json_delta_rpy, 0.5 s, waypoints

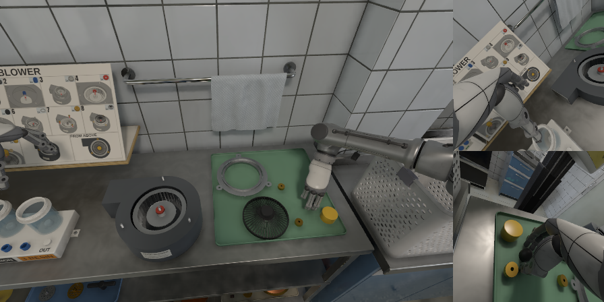R 535 -348 20, 0 0 -100, -83 56 0, 37, tips 14 24 134, 26 77 135, 7 77 136, -11 43 71. L 532 439 278, 1 0 -100, -94 34 -1, 104, tips 9 10 133, 25 -112 135, 6 -113 135, -11 -113 131. Base. Camera 137 -7 663, 72 -7 -69, -9 -100 0

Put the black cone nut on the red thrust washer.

{"right": {"position": {"x": 0.5, "y": -0.6, "z": -0.5}, "rotation": {"roll": 0.1, "pitch": 0.1, "yaw": 0.1}, "grip": 0.10, "thumb": {"thumb_x": 1.5, "thumb_y": 9.3, "thumb_z": 0.2}, "index": {"index_x": 0.0, "index_y": -7.6, "index_z": 0.0}, "middle": {"middle_x": 0.0, "middle_y": -11.2, "middle_z": 0.0}, "ring": {"ring_x": 0.8, "ring_y": -0.1, "ring_z": 0.0}}, "left": {"position": {"x": 0.6, "y": -0.3, "z": -0.6}}, "base": {"forward": 0.1, "left": 0.2, "turn_left": 0.0}}
